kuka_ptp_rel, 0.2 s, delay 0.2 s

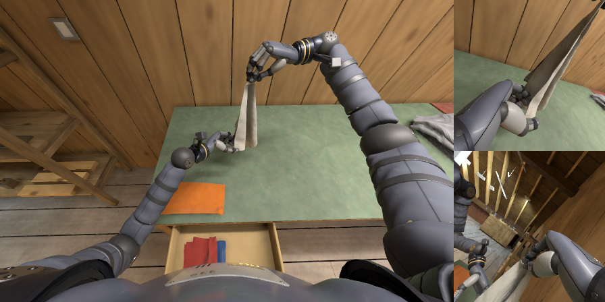R joints 75 30 -48 63 139 -83 -66, 576 -75 1231, -14 70 -70, -14 69 71, 0, tips 13 39 125, 21 46 124, 8 49 127, -12 47 122, -28 49 109. L joints 14 15 -28 112 35 -48 61, 520 -34 989, 7 -90 -44, -100 -8 0, 34, tips 15 -22 124, 21 -71 125, 4 -71 126, -13 -72 122, -28 -74 109. Torso joints 749. Base. Head 0 52. Camera 126 0 1453, 62 0 -79, 0 -100 0

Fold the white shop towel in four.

L: PTP_REL {A1 -0.14, A2 -0.48, A3 -0.29, A4 -0.36, A5 -0.55, A6 0.28, A7 -0.03}
L: GRIP(34.3)
